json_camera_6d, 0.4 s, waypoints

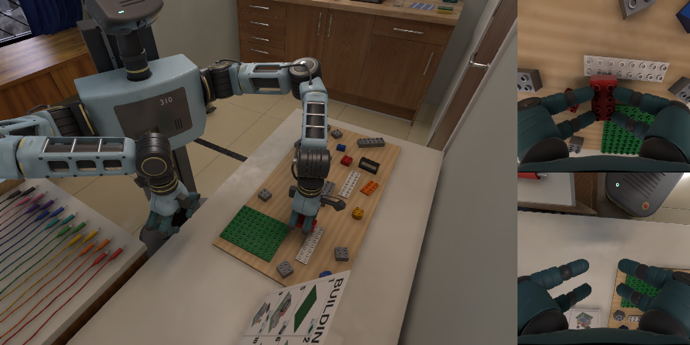R -200 126 705, 2 72 69, 46 -62 64, 32, tips 19 -24 109, 19 24 109, -19 24 109, -19 -24 109. L 126 138 785, 2 72 69, -44 63 -64, 20, tips 19 18 109, 19 -18 109, -19 -18 109, -19 18 109. Base. Camera 1451, -2 -72 -69
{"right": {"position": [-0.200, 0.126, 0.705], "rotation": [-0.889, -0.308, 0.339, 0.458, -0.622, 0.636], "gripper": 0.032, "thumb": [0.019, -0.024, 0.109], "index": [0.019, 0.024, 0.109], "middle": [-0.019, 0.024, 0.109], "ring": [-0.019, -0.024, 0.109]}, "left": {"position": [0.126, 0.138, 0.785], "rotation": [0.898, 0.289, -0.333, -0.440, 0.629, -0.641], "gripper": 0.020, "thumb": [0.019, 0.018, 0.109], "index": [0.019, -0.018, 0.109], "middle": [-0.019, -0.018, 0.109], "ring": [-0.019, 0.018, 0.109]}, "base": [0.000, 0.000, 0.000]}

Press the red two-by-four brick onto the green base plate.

{"right": {"position": [-0.200, 0.126, 0.705], "rotation": [-0.889, -0.308, 0.340, 0.458, -0.622, 0.636], "gripper": 0.032, "thumb": [0.019, -0.024, 0.109], "index": [0.019, 0.024, 0.109], "middle": [-0.019, 0.024, 0.109], "ring": [-0.019, -0.024, 0.109]}, "left": {"position": [-0.007, 0.168, 0.774], "rotation": [0.865, 0.337, -0.371, -0.501, 0.608, -0.616], "gripper": 0.005, "thumb": [0.019, 0.011, 0.104], "index": [0.019, -0.007, 0.102], "middle": [-0.019, -0.007, 0.102], "ring": [-0.019, 0.007, 0.102]}, "base": [0.000, 0.000, 0.000]}
